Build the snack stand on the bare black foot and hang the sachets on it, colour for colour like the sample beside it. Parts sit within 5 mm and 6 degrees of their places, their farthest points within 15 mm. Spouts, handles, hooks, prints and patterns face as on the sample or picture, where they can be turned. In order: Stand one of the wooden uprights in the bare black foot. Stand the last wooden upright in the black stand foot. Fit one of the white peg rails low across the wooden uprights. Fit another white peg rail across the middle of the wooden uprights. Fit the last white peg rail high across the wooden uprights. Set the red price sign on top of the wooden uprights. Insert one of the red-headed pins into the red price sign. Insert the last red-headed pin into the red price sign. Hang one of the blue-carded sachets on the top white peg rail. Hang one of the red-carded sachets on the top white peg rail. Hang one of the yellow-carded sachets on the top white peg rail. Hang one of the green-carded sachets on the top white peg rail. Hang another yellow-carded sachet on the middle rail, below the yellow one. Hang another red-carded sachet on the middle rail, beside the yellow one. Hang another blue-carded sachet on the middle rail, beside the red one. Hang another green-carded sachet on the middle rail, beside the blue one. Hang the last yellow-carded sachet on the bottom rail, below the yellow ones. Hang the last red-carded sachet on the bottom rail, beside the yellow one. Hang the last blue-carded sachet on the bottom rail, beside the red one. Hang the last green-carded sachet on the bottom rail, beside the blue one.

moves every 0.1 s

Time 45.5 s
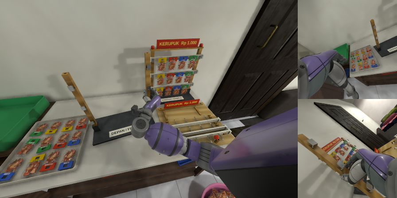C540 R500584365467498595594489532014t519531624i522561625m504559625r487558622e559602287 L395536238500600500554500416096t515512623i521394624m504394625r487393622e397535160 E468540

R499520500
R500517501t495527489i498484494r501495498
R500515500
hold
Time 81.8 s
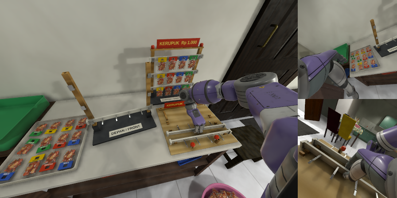C540 R574634339515598490527486405003t515538624i521557626m504556625r487554622e585548317 L395536238500600500554500416096t515512623i521394624m504394625r487393622e397535160 E468540

hold
R500498500
R500489500e503493500
R499478500e508487497
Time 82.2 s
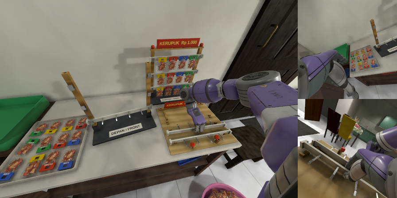C540 R574631339515598490527486405003t515538624i521557625m504556624r487553622e586546317 L395536238500600500554500416096t515512623i521394624m504394625r487393622e397535160 E468540

R497467500500503501500e512485495
R493461500500508501500
R485465499499518500500
R477475499499528500500
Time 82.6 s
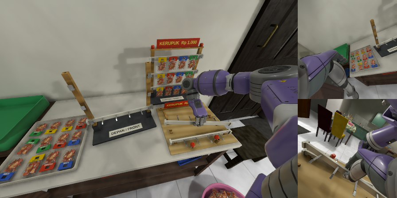C540 R569616339512598487509486401003t516538624i521557626m504556624r487553622e591541315 L395535238500600500554500416096t515512623i521394624m504394625r487393622e397535160 E468540

R472482499500533500500
R471484498500534500500
R468483497499535500500
R466483497499534501500
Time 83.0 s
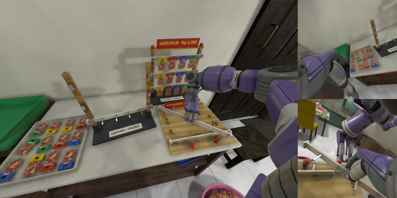C540 R556609338505598483461486409003t516538624i521557626m504556624r487553622e594540313 L395535238500600500554500416096t515512623i521394624m504394625r487393622e397535160 E468540

R464484497500534501500
R462483496500535500500
R460483496500535500500
R459483495500534501500t499515495m500498500
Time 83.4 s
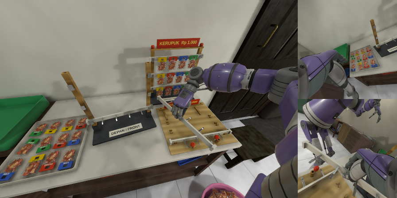C540 R539602336496598483421487440003t516538624i521557626m504556624r487553622e600538308 L395536238500600500554500416096t515512623i521394624m504394625r487393622e397535160 E468540

R458483495500534501500
R458482495500533501500
R457483495501534500500
R457483496501534500500
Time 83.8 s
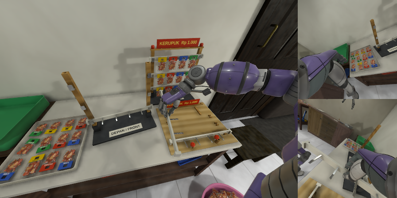C540 R521595334490599487402488485003t515538624i521557626m504556625r487553622e605536303 L395536238500600500554500416096t515512623i521394624m504394625r487393622e397535160 E468540

R458483496501532501500
R461484496501530501500
R462485496501528501500
R463485496501526501500e489496514
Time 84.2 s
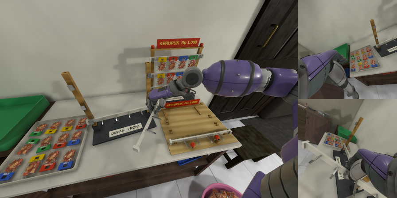C540 R505588332485599493405487527003t515538624i521557626m504556625r487553622e604536303 L395536238500600500554500416096t515512623i521394624m504394625r487393622e397535160 E468540

R463485497500525501500e484494519
R460484500500526501500
R457485502500528501500
R453483507500528501500
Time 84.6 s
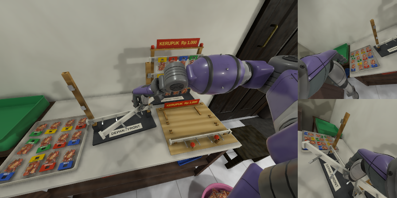C540 R487582332483599499422487561003t515538624i521557626m504556625r487553622e593533314 L395536238500600500554500416096t515512623i521394624m504394625r487393622e397535160 E468540

R451484511500527501500
R450484515500526501500
R453486516500523500500
R463490517500517500500
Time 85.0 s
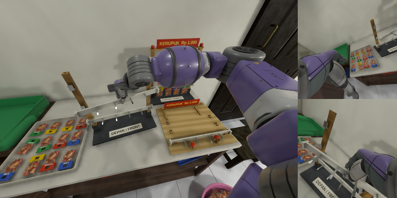C540 R467576339483598505447487584003t515538624i521557626m504556625r487553622e567531327 L395536238500600500554500416096t515512623i521394624m504394625r487393622e397535160 E468540

R477496517501509500500
R491500512501504500500
R497500505
hold
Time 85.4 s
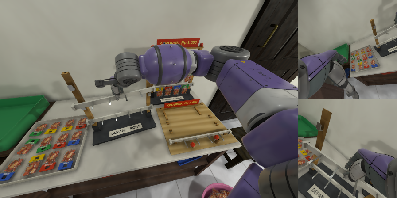C540 R463575343484598507452486587003t515538624i521557626m504556625r487553622e558531329 L395536238500600500554500416096t515512623i521394624m504394625r487393622e397535160 E468540

R500500500
hold
R500502504498500501500
R498503509496501501500
R497503513495502501500
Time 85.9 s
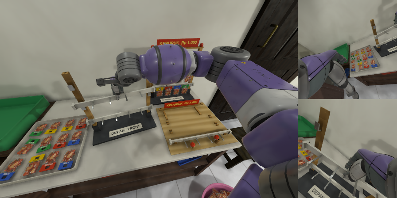C540 R462576345483598504453488587003t515538624i521557626m504556625r487553622e558532329 L395536238500600500554500416096t515512623i521394624m504394625r487393622e397535160 E468540

R496503514
R497505511
R498508505
R499510501
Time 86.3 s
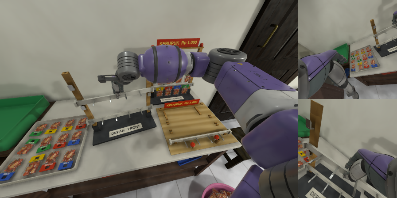C540 R461578349483598502454491588003t515538624i521557626m504555625r487553622e557533329 L395536238500600500554500416096t515512623i521394624m504394625r487393622e397535160 E468540

R500510500
R500510500
R500510500
R500507500
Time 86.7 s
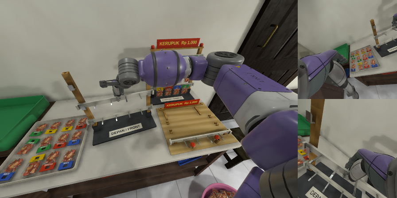C540 R461583349483598502454490588003t515538624i521557626m504555625r487553622e557535329 L395536238500600500554500416096t515512623i521394624m504394625r487393622e397535160 E468540

hold
R500501500
hold
Rt498514495
Rt499507498i500496499m500499500r500499499
R500502500t500499500i500501500m500501500r500501500
R500503500
Rt500498500i500502500m500502500r500502500
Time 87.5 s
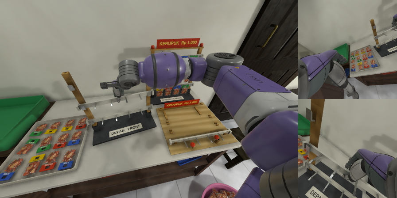C540 R461584349483598502454490588006t515536625i521558626m504556625r487554621e557536329 L395536238500600500554500416096t515512623i521394624m504394625r487393622e397535160 E468540

R500502500t500498500i500502500m500503500r500502500
Rt500497500i500503500m500504500r500504500
R500494500t500494500i500505500m500506500r500508500
R500483500r500509500
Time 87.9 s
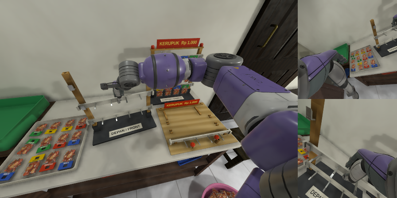C540 R461584349483598502454490588013t515533625i521562626m504561625r487558621e557536329 L395536238500600500554500416096t515512623i521394624m504394625r487393622e397535160 E468540

R507474493500501500500t500497500
R517471483t500501500i500499500m500499500r500501500e515484497
R531478480499501499500t500499500i499500500m500501500r500501500e528487494
R545488483498502499500e541494489
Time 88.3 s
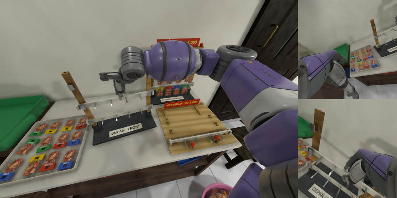C540 R468572343483599502455490589017t515531625i521563626m504563625r487564621e564530327 L395535237500600500554500416096t515512623i521394624m504394625r487393622e397534160 E468540

R554498487498503499500i500501500e549499483
R554503490498503499500
R555511492498503499500
R553518495498503498500
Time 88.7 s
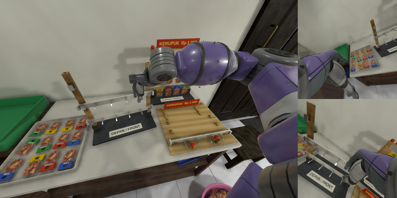C540 R491574339484599500459493591020t515529625i521564626m504564625r487565621e585532319 L395536238500600500554500416096t515512623i521394624m504394625r487393622e397535160 E468540

R551522499499503499500
R550527502499503499500
R548530502498503499500
R547531501498502498500
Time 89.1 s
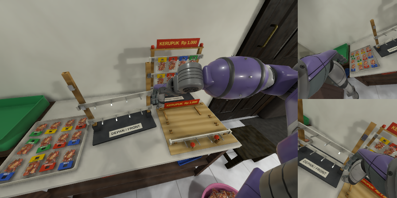C540 R512585339485599499463495593020t515529625i521564626m504564625r487565621e604535304 L395536238500600500554500416096t515512623i521394624m504394625r487393622e397535160 E468540

R547531500499502499500
R547530497499503499500
R546529494499503499500e523497461
R546528492499502499500e520496460
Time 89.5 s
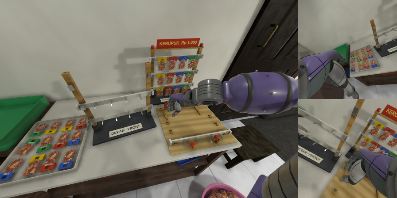C540 R532598338487599498466497594020t515529625i521564626m504564625r487565621e615534287 L395536238500600500554500416096t515512623i521394624m504394625r487393622e397535160 E468540

R548529490499502499500e518494459
R548529488499502499500e513494462
R546528487499502499500
R546528487499503499500
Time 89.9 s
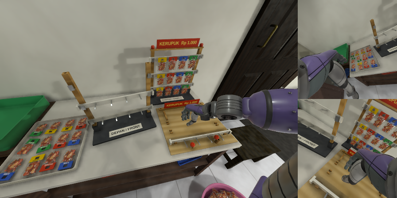C540 R553610334488599497469499595020t515529625i521564626m504564625r487565621e622531271 L395536238500600500554500416096t515512623i521394624m504394625r487393622e397535160 E468540

R545527487
R544527487499502500500
R537522489
R525515492499501499500
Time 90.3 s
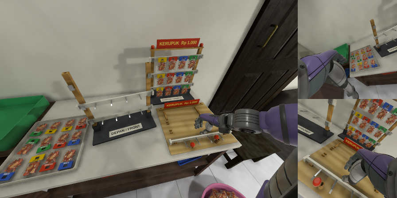C540 R571621328487599497471500596020t515529625i521564626m504564625r487565621e623528262 L395536238500600500554500416096t515512623i521394624m504394625r487393622e397535160 E468540

R514508495
R506503499
R501501500
hold
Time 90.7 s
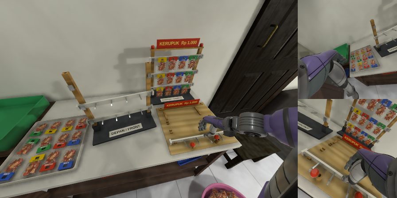C540 R575623327488599496472501596020t515529625i521564626m504564625r487565621e623528261 L395536238500600500554500416096t515512623i521394624m504394625r487393622e397535160 E468540

hold
R499504501500502500500
R499512501500504500500
R500518501
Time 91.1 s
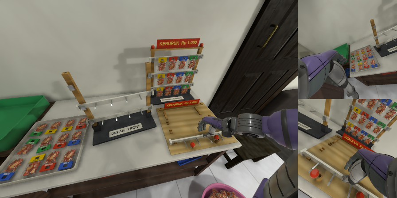C540 R574626327488599496474501597020t515529625i521564626m504564625r487565621e624531261 L395536238500600500554500416096t515512623i521394624m504394625r487393622e397535160 E468540

R500520501
R500518501501499500500
R500515500501497500500
R500510500
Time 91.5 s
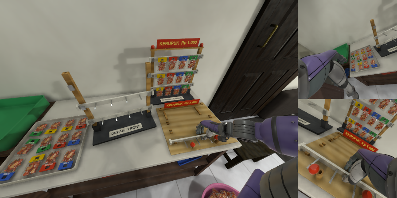C540 R574633328488599497473500596020t515529625i521564626m504564625r487565621e623537262 L395536238500600500554500416096t515512623i521394624m504394625r487393622e397535160 E468540

hold
R500501500
Rt500502500i500498500m500499500
Rt500506500i500494500m500495500r500495500
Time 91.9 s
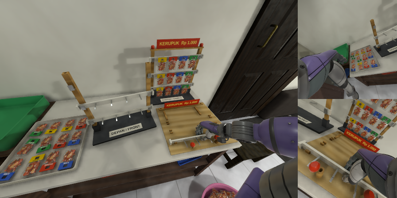C540 R574635328488599497473500596019t515530625i521563626m504564625r487565621e623538263 L395536238500600500554500416096t515512623i521394624m504394625r487393622e397535160 E468540

Ri500494500
Rt500506500i500493500m500495500r500495500
Rt500506500i500493500m500495500r500495500
Rt500504500i500493500m500495500r500495500
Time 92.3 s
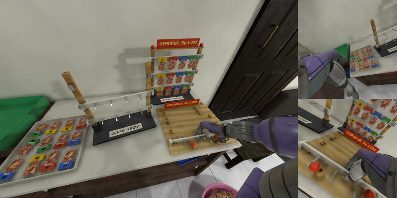C540 R574634328488599497473500596006t515535625i521556627m504557625r487558622e623538262 L395536238500600500554500416096t515512623i521394624m504394625r487393622e397535160 E468540

Rt500500499i500498499m500495500r500495500
Ri499498499m500495500r500495500
Rt500507498i499492497m500499499r500492500
Rt501515496i499492497m500499498
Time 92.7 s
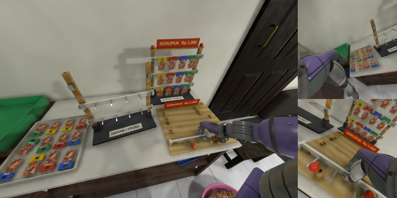C540 R574634328488599497473500596004t515534625i521553626m504553625r487551622e623538262 L395536238500600500554500416096t515512623i521394624m504394625r487393622e397535160 E468540

Rt502521494i500490496m500498498
Rt502522492r501496498
Rt502521493i499490496
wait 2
R500489499
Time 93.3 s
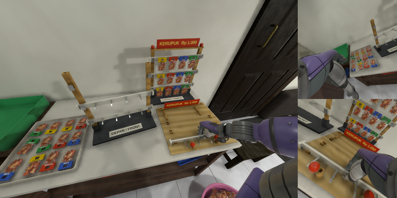C540 R574634328488599497473500596003t515535625i521553626m504553624r487551622e623538262 L395536238500600500554500416096t515512623i521394624m504394625r487393622e397535160 E468540

R500477499
R497466501
R491460503500499500500
R476461507500498500500e498481504
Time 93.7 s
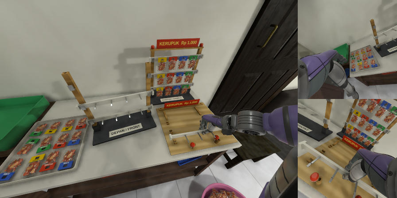C540 R572619328489599497472500596003t515535625i521552626m504553624r487550622e623527261 L395536238500600500554500416096t515512623i521394624m504394625r487393622e397535160 E468540

R462466511500497500500
R455471513500497500500
R454472513500497500500
R453471513500497500500
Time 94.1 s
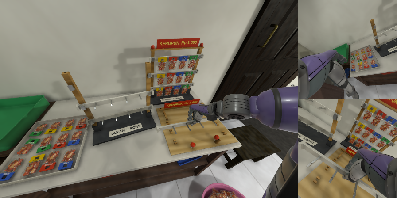C540 R553606333489599496468500595003t515535625i521552626m504553624r487550622e622527270 L395536238500600500554500416096t515512623i521394624m504394625r487393622e397535160 E468540

R453472512500497500500
R452472511500497501500
R453471509500497501500
R454470507500497500500
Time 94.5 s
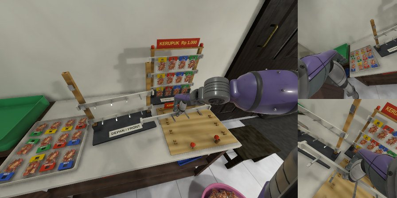C540 R533594337489599495464500593003t515535625i521552626m504553624r487550622e617531285 L395536238500600500554500416096t515512623i521394624m504394625r487393622e397535160 E468540

R454470506500497500500
R453469504
R454469502500498500500t501521493i500491497m500498499
R454469501500497500500
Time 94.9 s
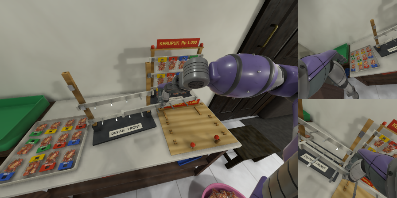C540 R513581338489599495460501592003t515535625i521553626m504553624r487550622e605535303 L395536238500600500554500416096t515512623i521394624m504394625r487393622e397535160 E468540

R454469500500497500500e460498539
R453468500501497501500e456492536
R454468500501497500500
R454469500500498500500
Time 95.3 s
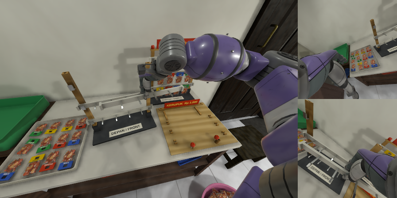C540 R493567338490599495456500590003t515535625i522553626m504553624r487550622e587533318 L395536238500600500554500416096t515512623i521394624m504394625r487393622e397535160 E468540

R454468501500498500500
R455468502500497500500
R455468503500497501500
R456469503500497501500
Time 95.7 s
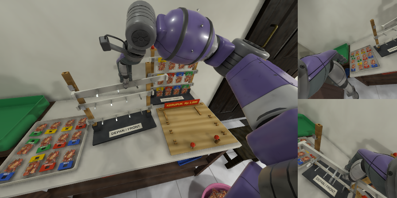C540 R474554339489599494453501588003t515535625i522553626m504553624r487550622e566527327 L395536238500600500554500416096t515512623i521394624m504394625r487393622e397535160 E468540

R460473505
R471482509501499500500e470488504
R483493512501499500500e484494502
R493498509e495496499
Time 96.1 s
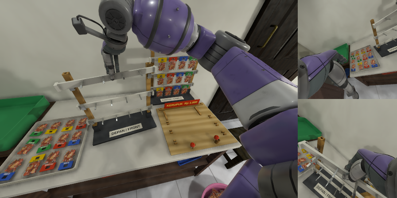C540 R463548343490599494451500587003t515535625i522553626m504553624r487550622e552523329 L395536238500600500554500416096t515512623i521394624m504394625r487393622e397535160 E468540

Re499499500
Rt500520493r501495498
hold
hold
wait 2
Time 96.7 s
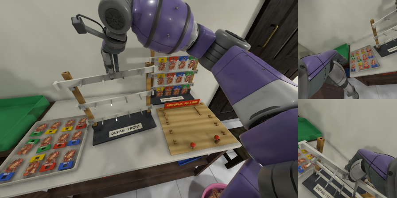C540 R463547343490599494451500587003t515535625i522553626m504553624r487550622e552522328 L395536238500600500554500416096t515512623i521394624m504394625r487393622e397535160 E468540

R501500501
hold
hold
hold
R498501505499503500500
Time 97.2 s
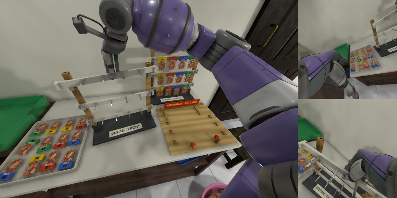C540 R463547343490599494451500587003t515535625i522553626m504553624r487550622e552523328 L395536238500600500554500416096t515512623i521394624m504394625r487393622e397535160 E468540

R496502511498506500500
R494503515499506499500
R494503515
R497505510500501500500i499492497r501494497
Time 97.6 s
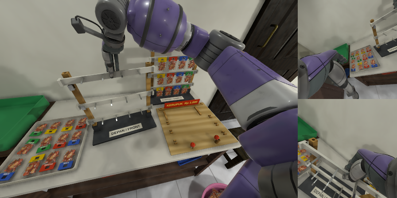C540 R461549348490599493457502590003t515535625i522553626m504553624r487550622e549523329 L395536238500600500554500416096t515512623i521394624m504394625r487393622e397535160 E468540

R499508505
R500511501
R500511500
R500510499
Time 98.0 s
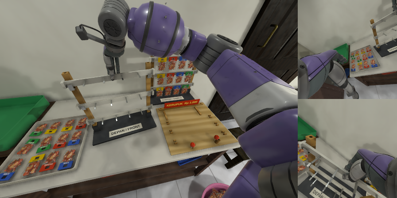C540 R460553350490599493458502591003t515535625i522553626m504552624r487550622e549525329 L395536238500600500554500416096t515512623i521394624m504394625r487393622e397535160 E468540

R500509499
R500506500
hold
hold
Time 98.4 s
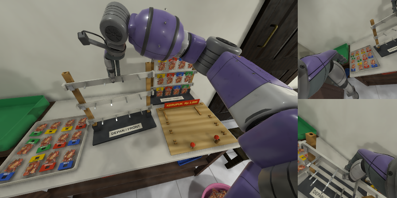C540 R460555350489599493458502591003t515534625i522553626m504552624r487550622e549526329 L395536238500600500554500416096t515512623i521394624m504394625r487393622e397535160 E468540

R500502500t500511497i499496499m500499499r501497499
Rt500501500i500501500m500500501r500500501
R500503500t500499500m500501500r500501500
Rt500499500i500502501m500502500r500502500
R500503500t500499499i500504501m500503499r500503499
R500500500t500499499i500507501m500504500r500503500
